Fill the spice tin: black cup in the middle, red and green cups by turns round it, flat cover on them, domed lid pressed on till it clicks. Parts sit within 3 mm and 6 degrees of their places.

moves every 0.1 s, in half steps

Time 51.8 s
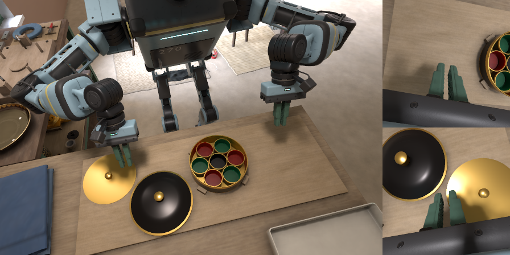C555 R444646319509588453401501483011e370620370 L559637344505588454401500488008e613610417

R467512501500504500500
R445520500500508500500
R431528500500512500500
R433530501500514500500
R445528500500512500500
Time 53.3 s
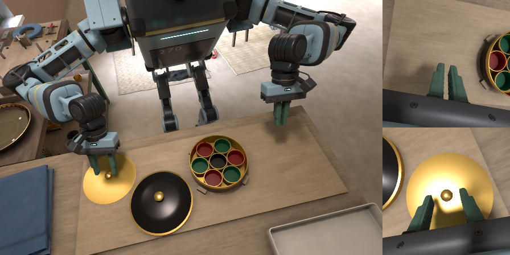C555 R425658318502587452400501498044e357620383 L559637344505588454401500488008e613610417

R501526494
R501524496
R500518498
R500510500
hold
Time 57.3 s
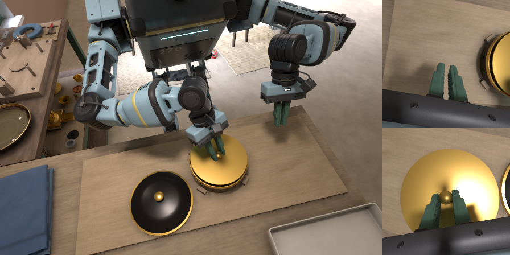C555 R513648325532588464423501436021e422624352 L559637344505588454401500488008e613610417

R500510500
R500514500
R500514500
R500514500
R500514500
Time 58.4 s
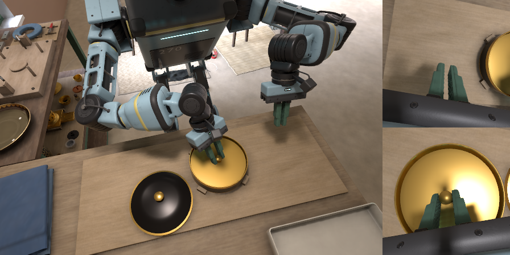C555 R513654325532588464423501436021e421627353 L559637344505588454401500488008e613610417

hold
hold
hold
hold
hold
R500484500
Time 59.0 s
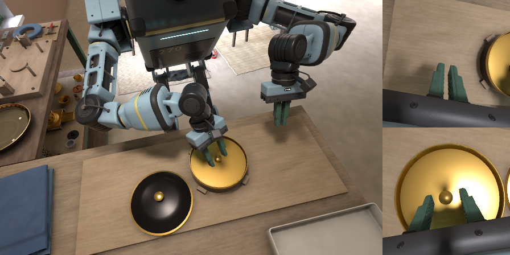C555 R513654325532588464423501436044e421627353 L559637344505588454401500488008e613610417

R500452500
R494426497500502500500
R483416490
R461432476500508500506
R433468458498516500500e452478497
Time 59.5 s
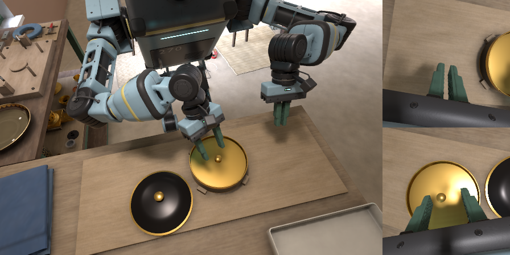C555 R507636321530587462421501439050e421618351 L559637344505588454401500488008e613610417

R417496448498520500500
R413510447498520498500
R413514447498518498500
R413514447496518499500
R417516448496518499500
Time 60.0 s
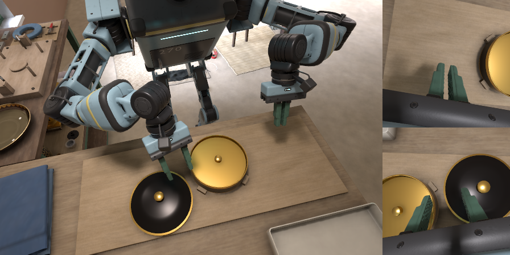C555 R483639307524586455411501454050e403619353 L559637344505588454401500488008e613610417

R422522452498518500500
R433528460498516498500
R450534471498514498500
R467532479498512500500
R483526490
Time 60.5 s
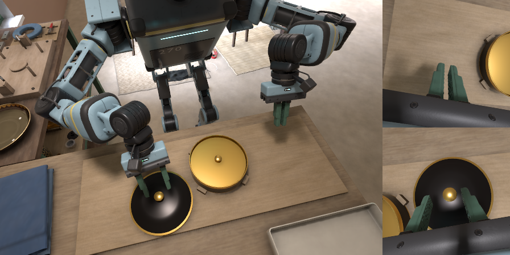C555 R469647298519585451406501466050e392623357 L559637344505588454401500488008e613610417

R493516495500504500500
hold
hold
hold
R503510496
R503522492
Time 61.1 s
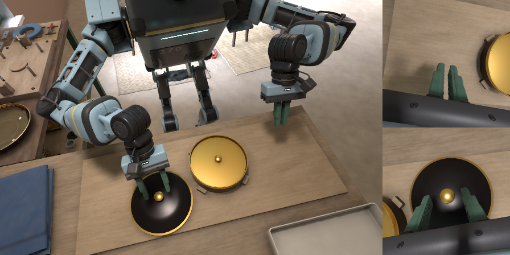C555 R468650298518585451405502468050e392624358 L559637344505588454401500488008e613610417

R501528494
R501526496
R501522496
R502520498
hold
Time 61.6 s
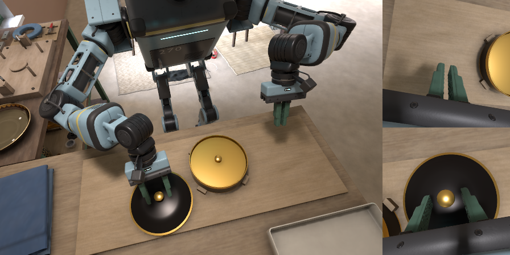C555 R469656297518585451405501468050e392627359 L559637344505588454401500488008e613610417

hold
hold
R500500500498500500467
hold
hold
hold
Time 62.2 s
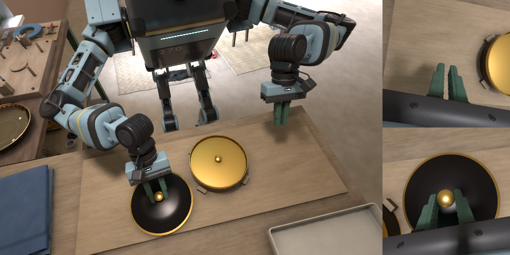C555 R469656297518585450405501468027e392627359 L559637344505588454401500488008e613610417

hold
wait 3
R500488500
R500470500
R500440498500500500500
R500412500
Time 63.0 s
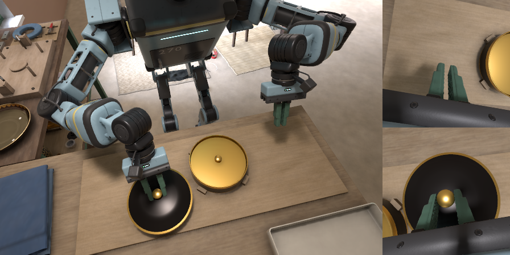C555 R469647296518585451405501468027e393624358 L559637344505589454401500488008e613610417

R517410510500496500500e516454484
R548434531500490500500e529464484
R574464547500484500500
R587484555500480500500
R592496560500480500500
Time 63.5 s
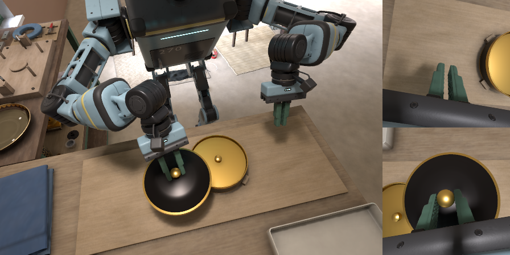C555 R485635307524585453410501456027e402617353 L559637344505589454401500488008e613610417

R594498560498480500500
R592498560498478498500
R590498559500478498500
R579506552500482500500
R561520539500484500500
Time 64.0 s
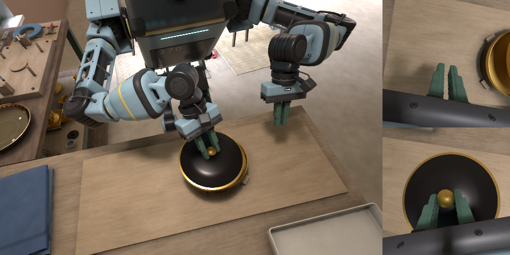C555 R509636322532585458420501440027e418618351 L559637344505589454401500488008e613610417

R541528526500488500500
R520526515500492500500
R509516507
hold
hold
hold
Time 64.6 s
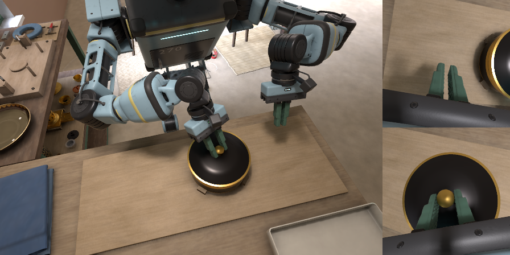C555 R513641324534585460423501436027e422621352 L559637344505588454401500488008e613610417

R500504500
R500512500
R500516500
R500512500
R500510502500498500500
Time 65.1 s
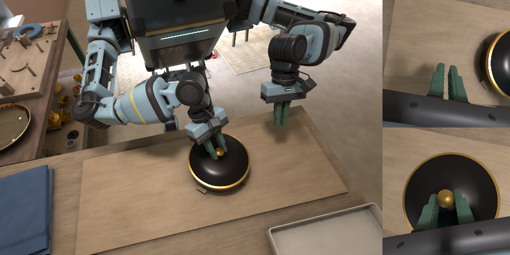C555 R513644324534585460423501436027e422622352 L559637344505589454401500488008e613610417

R500510502
hold
R500502500
R500502500
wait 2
R500508500
R500516500
R500522500
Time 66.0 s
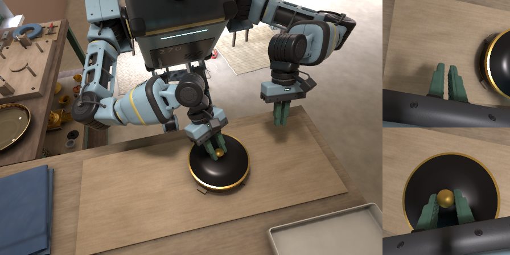C555 R513645324535584460423501436027e421623352 L559637344505588454401500488008e613610417

R500530500
R500536500
R500542500
hold
hold
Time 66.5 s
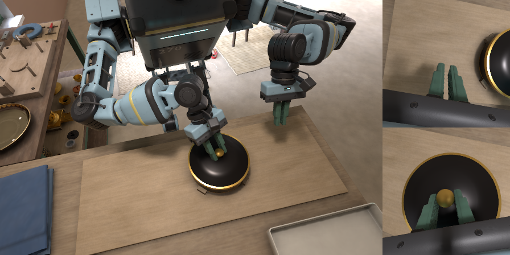C555 R513646324536583458424501436027e420624352 L559637344505588454401500488008e613610417

hold
R500546500
R500552500
R500554500
hold
hold
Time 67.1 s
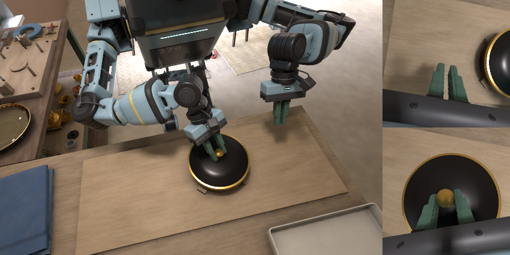C555 R513646324537583457423501436027e420625353 L559636344505588454401500488008e613610417

R500542500
R500532500
R500518500
R500506500
R500500500
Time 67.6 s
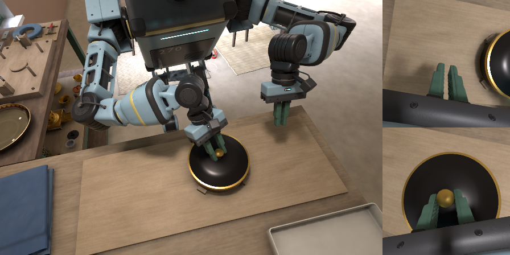C555 R513646324535585460424501436027e421624352 L559637344505589454401500488008e613610417

R500494500
R500492500
hold
hold
R500494500
R500498500498500500523
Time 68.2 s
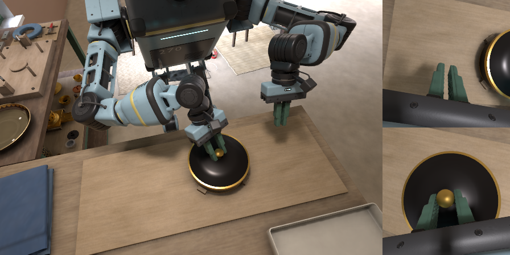C555 R513646324534585461424501436029e421624352 L559637344505588454401500488008e613610417

hold
hold
hold
R500500502
R495484503
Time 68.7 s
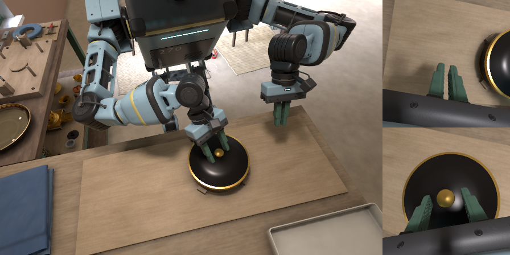C555 R513645325534585460424501436050e421623352 L559637344505588454401500488008e613610417

R487464508
R468444514
R449432519
R432436521502502500500e444468498
R424450519
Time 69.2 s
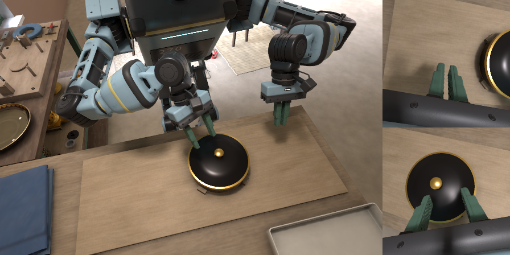C555 R500630329534585460423501436050e413617351 L559637344505588454401500488008e613610417

R431462516
R443470514500500500500
R460480510
R475488505
R490494503
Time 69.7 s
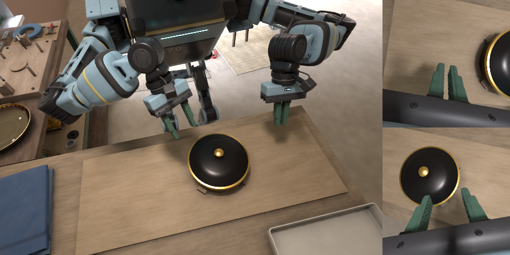C555 R489624332534585460423501436050e402614353 L559637344505588454401500488008e613610417

hold
hold
hold
hold
hold
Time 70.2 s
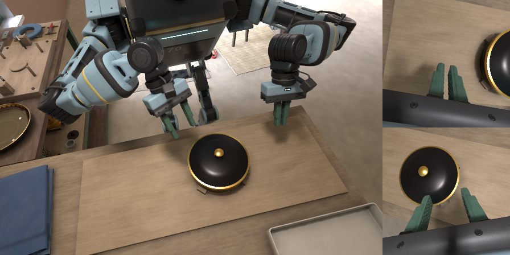C555 R489624332534585460423501436050e402613353 L559637344505588454401500488008e613610417

hold
hold
hold
hold
hold
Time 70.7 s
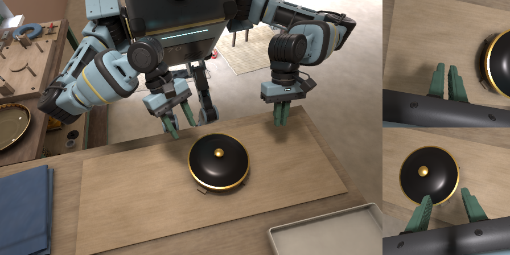C555 R489624332534585460423501436050e402613353 L559637344505588454401500488008e613610417

done
